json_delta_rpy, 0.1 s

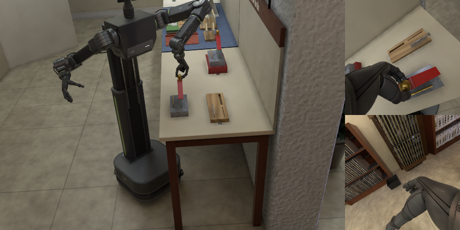R 233 -512 314, 79 39 -47, 27 -91 -30, 81, tips 13 -10 103, 18 89 104, 3 90 105, -11 90 102, -24 88 86. L 381 81 228, -21 -44 -87, -38 -78 49, 21, tips 13 -22 104, 20 -56 105, 5 -55 105, -8 -34 53, -18 -33 48. Base. Camera 1879 -1162 1246, -66 51 -55, 65 76 -7

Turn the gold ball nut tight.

{"right": {"position": {"x": -0.3, "y": 0.3, "z": 0.2}}, "left": {"rotation": {"roll": 0.0, "pitch": -0.4, "yaw": -12.3}, "grip": 0.08, "thumb": {"thumb_x": 0.2, "thumb_y": -0.8, "thumb_z": -0.9}, "little": {"little_x": -0.2, "little_y": -0.1, "little_z": -1.6}}}
